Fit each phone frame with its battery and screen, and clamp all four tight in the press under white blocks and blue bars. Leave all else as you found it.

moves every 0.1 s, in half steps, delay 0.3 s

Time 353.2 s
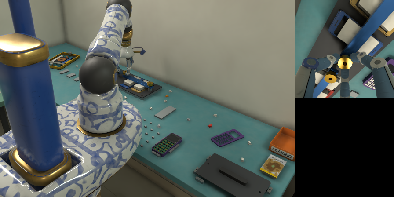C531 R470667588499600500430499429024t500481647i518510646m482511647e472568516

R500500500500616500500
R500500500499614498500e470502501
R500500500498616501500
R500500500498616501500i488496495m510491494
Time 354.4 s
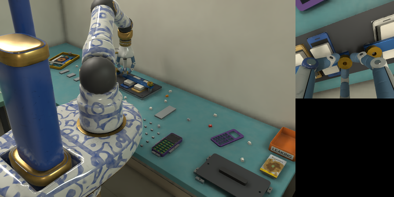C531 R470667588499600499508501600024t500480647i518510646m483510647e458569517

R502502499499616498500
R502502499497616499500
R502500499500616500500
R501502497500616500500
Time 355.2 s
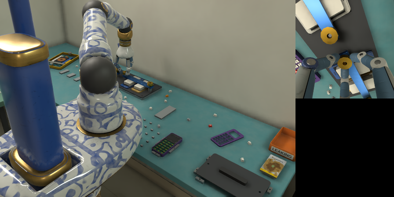C531 R470667589499600500598501479024t500480647i518510646m483510646e450573517

R501502497500598500500
R501500497498576501500
R501500497497542499500
hold
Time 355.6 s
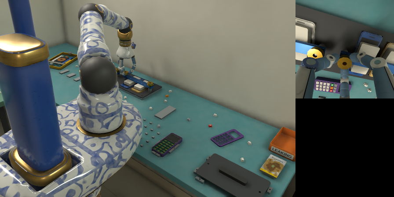C531 R470667589499600500543501410024t500480647i518510646m483510646e446576517

R499502498500502500500
hold
hold
R501498497498502501500t500508497i492497497m508494496
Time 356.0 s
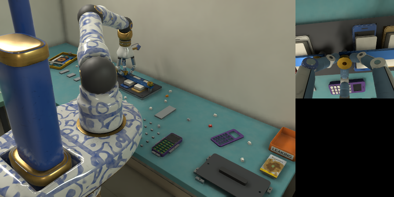C531 R470667589499600499525500403024t500480647i517510646m482510646e445577517

R501496497500500500500t500503499i497499499m503498499
R501498497500472500500t500499500i500501500m499500500e497500499
R499498498500438500500t500499500i501501500m499501500
R500498500500406500500t500499500i502501500m499501500
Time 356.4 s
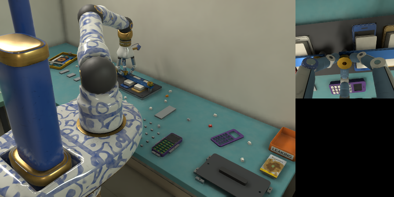C531 R470667589499600500524500403025t500479647i518510646m482510647e445577517

R500498500500388500500t500499500i502501500m498502500
R500498500501384502500t500497499i503501499m497502499
R500498500501380502500t500497499i502501500
R502498499502380499500m498501500e513486498
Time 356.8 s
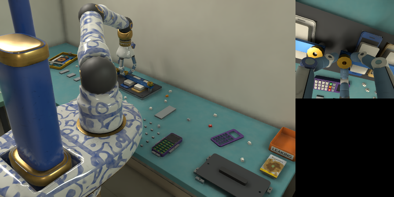C531 R470667588499600499568500427029t500477647i519511646m480511647e446576517

R500498500502382499500
R500500500501382502500i501501500
R500500500501382502500m500501500
R500498500500382500500
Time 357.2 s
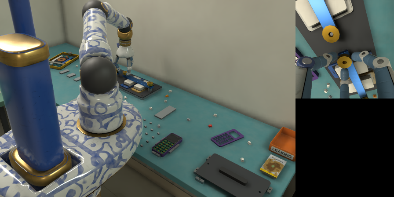C531 R470667588500600500599500517035t500474646i522512646m478512646e450572517

R500498500500382500500e515494499
R501500502501382502500
R500500500501380502500
R502498499500382500500
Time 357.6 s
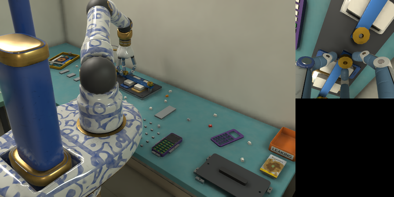C531 R470667588499600499551501586036t500474646i522513646m478513646e455570517

R500498500500382500500
R500500500500382500500
R500500500503382501500
R499500498501382502500
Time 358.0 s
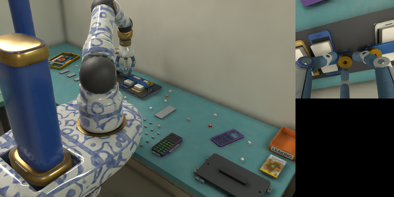C531 R470667588499600499477501597036t500474646i522513646m478513646e459569516

R500498500500382500500e519498498
R500498500502382499500
R500500500502382499500
R502500499500382500500
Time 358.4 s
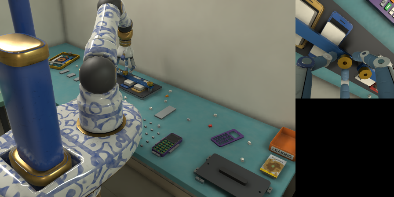C531 R470667588499600499406499535036t500474646i522513646m478513646e465568516

R502500499500382500500t500502500i499499500m502499500
R500498500501382502500t500505500i497498500m504498500
R500498500501384502500
R500500500500400500500t500505500i497498500m504497500e517504498
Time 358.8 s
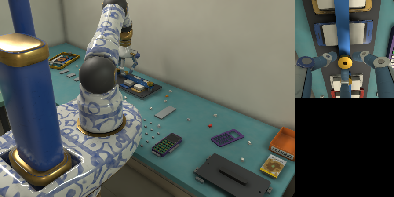C531 R470667588499600499413499451036t500474646i522513646m478513646e470568516

R500500500502428499500t500505500i497498500m504497500
R500500500502486499500t500499500i497498501m499500500
R502500499500544500500t500501499i499500500m502500499
R499500498498586501500t500508497i491495496m511494495
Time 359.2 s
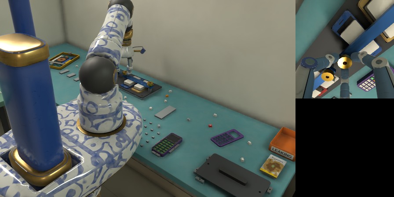C531 R470667589499600499466499406027t500480647i519511646m481511647e475568516

R500500500500608500500t500516493i483491490m520488489
R500500500500618500500t500521490i477488486m524484485e470496501
R500498500500620500500t500519490
R500498500498618501500
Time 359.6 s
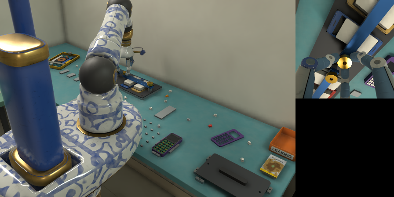C531 R470667588499600499431499427025t500480646i518509646m482512646e473568516

R500498500498618501500m522484486
R500498500497618499500
R500498500499620498500
R500498500500620500500
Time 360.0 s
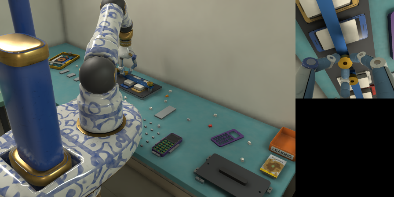C531 R470667588499600500400499506023t500481646i517510646m483511646e467567516

R500498500500618500500e471504500
R500498500498620501500
R500498500498620501500
R500500500500620500500
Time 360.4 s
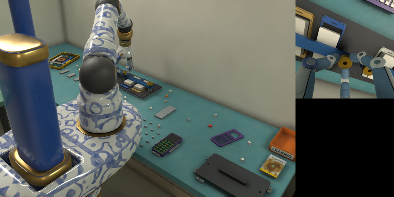C531 R470667588499600500449500586023t500481646i517509646m483511646e461568516

R500500500499618498500m521483486
R502498499497618499500
R502500499498618501500
R502500499500618500500e473512500
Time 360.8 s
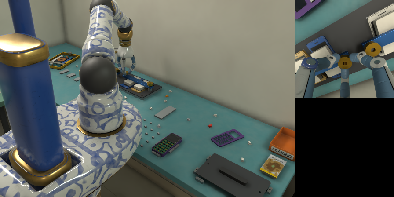C531 R470667588499600500534501594023t500481646i517509646m483510646e456570517

R501500497499618498500
R501500497499620498500
R501500497500620500500
R501500497500620500500
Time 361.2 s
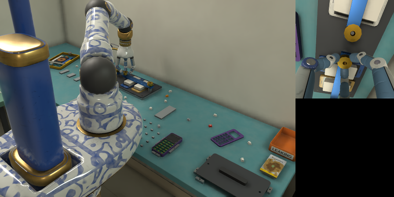C531 R470667589499600499594501535023t500481646i517510646m482510646e451573517

R501500497497618499500
R501500497497618499500
R501500497499614498500
R501500497499600498500
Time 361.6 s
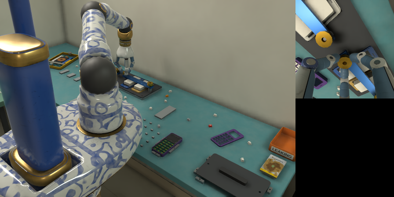C531 R470667589499600499587501450023t500481646i517510646m482509646e448575517

R501500497500578500500e485512501
R501500497500544500500
hold
hold
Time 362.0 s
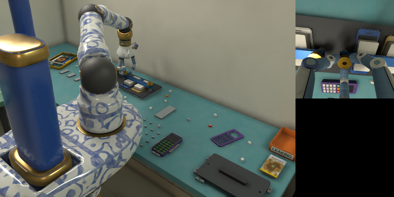C531 R470667589499600500532500405023t500480646i516510646m482509646e445577517

hold
R499500498500504500500t500510496i489494494m512492494
R499500498500502500500t500499500i499500500m501500500
R499498498500472500500i501500500m499500500
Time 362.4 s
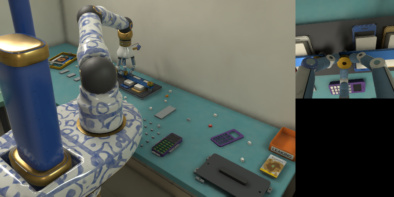C531 R470667589499600500525500403023t500480646i516509645m482509646e444578517

R500500500500436500500t500499500i501501500m499501500
R500500500500406500500t500499500i501501500m499501500
R500500500500388500500t500498500i502501500m498502500
R500498500501382502500t500497499i503501499m498502499
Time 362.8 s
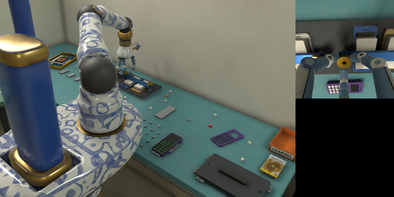C531 R470667589499600500537500407027t500478647i518511646m480509646e444577517

R500498500501382502500m498501500e515488499
R502500499500380500500t500499500i502501500m499501500
R499500498500380500500m499502501
R500498500501382502500t500499500i501501501
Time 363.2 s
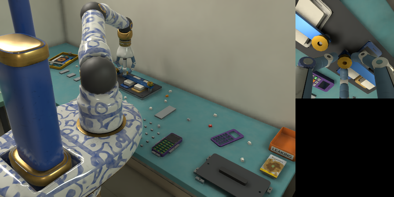C531 R470667589499600499596501473033t500475646i520512645m478511646e449574517

R502498499501382502500t500499500
R500498500503382501500i501500501
R500498500502380499500e515490499
R500500500500380500500
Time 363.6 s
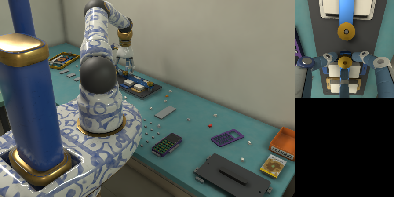C531 R470667588499600499588501547035t500474646i522513646m477512647e452572517

R498500501500382500500
R500498500501382502500
R502498499500380500500
R502500499500380500500
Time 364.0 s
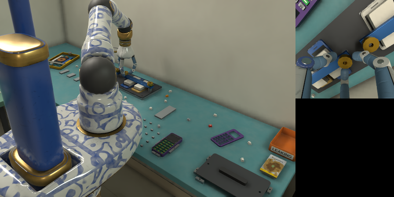C531 R470667589499600499510501599036t500474646i523513647m477513647e457570517

R500500500500382500500e518498500
R500498500501384502500
R500498500501382502500
R500500500502382499500
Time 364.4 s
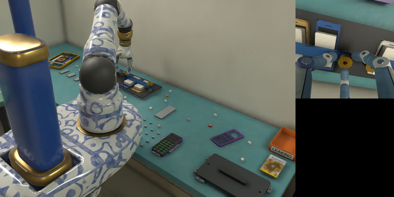C531 R470667588499600499430500571036t500474646i523513647m477513647e462568516

R500500500502382499500
R500498500500382500500
R500498500500382500500t500502501i497499500m503498500
R500500500500382500500t500504501i495497500m505497500e518500496
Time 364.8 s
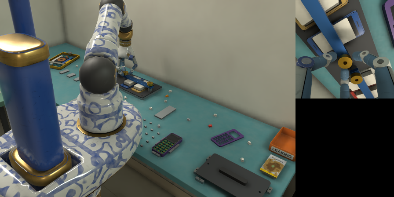C531 R470667588499600500400499504036t500474646i523513647m477513647e466568516

R499500498501384502500t500505500m505497500
R502500499501400502500t500506500i495497500m505497500
R502500499502428499500t500506500i497499500m501500500
R500500500502484499500t500504498i495496497m507497497
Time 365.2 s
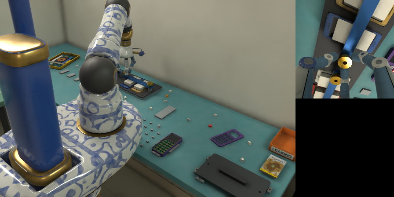C531 R470667588499600499433499426030t500477647i520511647m480511647e471568516

R500500500500542500500t500510495i486490492m518492491
R500500500498586501500t500517491i478486486m525487485
R500500500498610501500t500519490i475487485m525485484
R502498499500618500500
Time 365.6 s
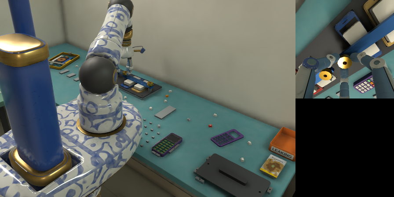C531 R470667588499600500460499408025t500480647i518510647m481510647e474568516

R501498497499620498500i474489485
R501498497497620499500t500517491m523484485e468500502
R500498500498618501500
R500498500500618500500
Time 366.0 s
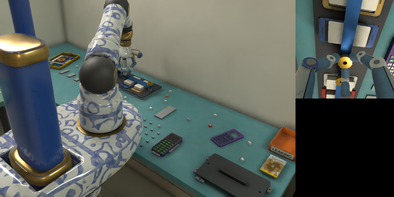C531 R470667589499600500407499463023t500481646i518509646m484511646e470568516

R499498498499620498500
R499498498499618498500
R500498500500618500500
R502498499500620500500
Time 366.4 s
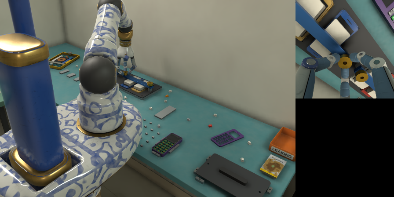C531 R470667588499600499418500557023t500481646i517509646m483510646e463568516

R502500499498620501500e472512502
R500500500498620501500
R499498498499618498500i474489485m523484485
R499500498499618498500
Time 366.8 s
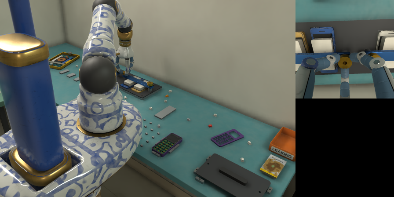C531 R470667588499600500480500598023t500481646i518509646m483510646e460569516

R502500499500618500500
R502500499500620500500
R502500499498618501500
R502500499498618501500
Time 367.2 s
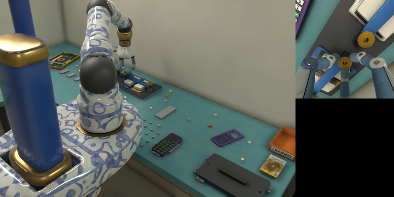C531 R470667589499600500570501571023t500481646i517509646m483510646e453571517

R502500499499620498500
R499500498499618498500e476514501
R499500498500618500500
R501500497500620500500
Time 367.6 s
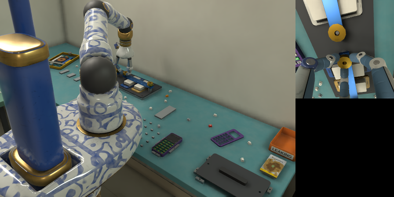C531 R470667589499600499600501503023t500480646i517509646m483509646e451573517

R501500497497616499500t500518491i475490485m523486485
R500500500497600499500
R500500500500578500500e487512500
R499500498500544500500
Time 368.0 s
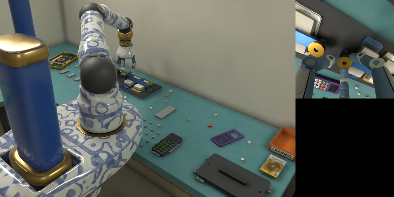C531 R470667589499600499559500419023t500480646i517509646m483509646e446576517

R499500498500516500500
hold
hold
R500500500500502500500t500510496i487495494m513493494
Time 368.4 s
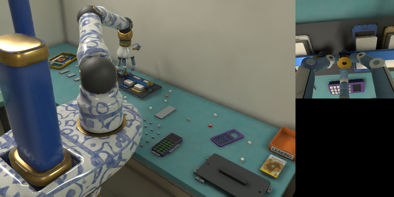C531 R470667589499600499525500403023t500480646i516510646m482509646e445578517

R500498500500500500500t500501500i499500500m501500500
R500500500500472500500t500499500i501500500m499500500
R500500500500438500500t500498500i501501500m499500500
R502500499500406500500t500498499i501501499m499501499
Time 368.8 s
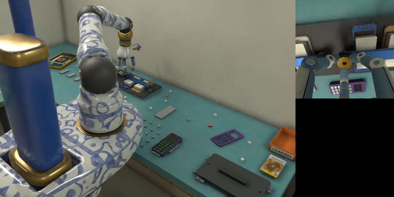C531 R470667589499600500524500403024t500480646i517510646m482509647e445578517

R502500499500390500500t500498499i502501499m499502499
R500498500501382502500t500497500i503501500m497502500
R500498500503382501500i502501500m498501500e511488499
R499500498503382501500i502501500m498502500
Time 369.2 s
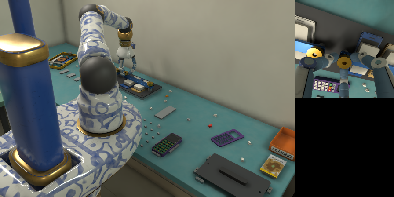C531 R470668589499600499569500427029t500477646i519511646m480510647e446577517

R497500499500380500500i502501500
R500498500500380500500
R502498499501380502500
R500498500501382502500
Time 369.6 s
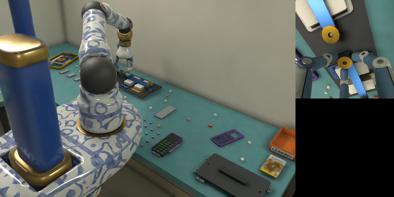C531 R470668588499600500600501505034t500474646i521513646m478512646e449574517

R500498500500382500500
R500500500500382500500e515494499
R500500500501382502500
R502500499501382502500
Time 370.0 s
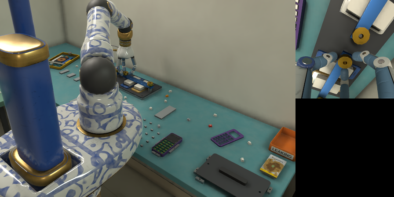C531 R470667588499600499551501586036t500474646i522513646m477513646e455571517

R502498499502382499500
R500498500502382499500
R498500501500380500500
R500500500500380500500
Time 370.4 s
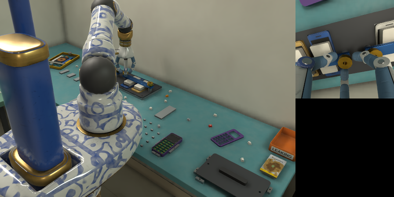C531 R470668588499600499478500598036t500474646i522513646m477513646e458569517

R502498499500382500500e520498499
R500498500501380502500
R498500501501380502500
R502500499500382500500
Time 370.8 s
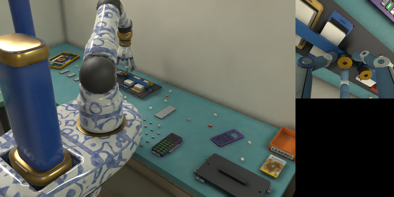C531 R470667588500600499407500536036t500474646i522513646m477513646e465568516

R502498499502382499500t500502500i499499500m502499500
R500498500502382499500t500504500i497498500m504498500
R500500500500386500500t500504500
R500500500500402500500t500504500i497498500m504498500e515502499
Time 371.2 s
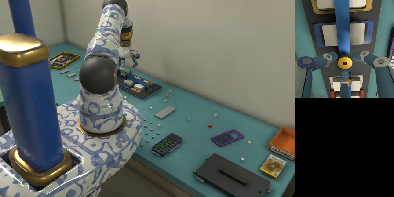C531 R470667588499600499413499451035t500475646i522513646m477513646e470568516

R500500500501426502500t500504500i496498500m504498500
R500500500501484502500t500505500m500501500
R502500499500544500500t500501500i500500501m501500500
R499500498499586498500t500507497i492495496m511494495
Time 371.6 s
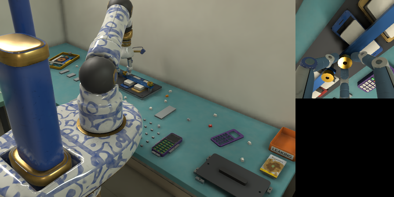C531 R470667589499600499466499406027t500479647i519511646m481511647e474568516

R499500498500608500500t500513494i484490491m519488490
R499500498498618501500t500519490i476487485m525485485
R500500500498618501500t500519490i477488486m523485486
R500498500500618500500e468500502
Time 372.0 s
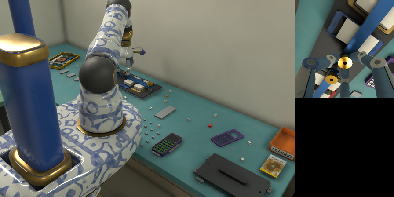C531 R470668589499600500424499436024t500481647i518510646m482511646e471568516

R499498498500620500500
R500498500497618499500
R500498500497618499500
R500500500500618500500
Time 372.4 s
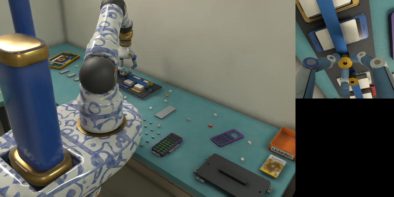C531 R470668588499600500401499517023t500481646i517509646m483510646e465568516

R500500500500618500500
R500498500500620500500
R500500500498620501500
R500500500498620501500e472512502
